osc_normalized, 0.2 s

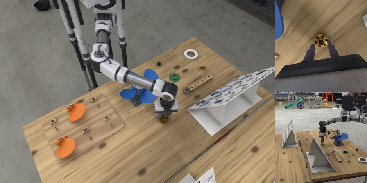R 861 -33 48, 0 1 -100, 50 86 1, 42. Base. Camera 1177 -411 952, -48 32 -82, 57 82 -1

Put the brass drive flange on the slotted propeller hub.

[-0.003, 0.005, -0.025, 0.000, 0.000, 0.000, 0.24, 0.000, 0.000, 0.000]
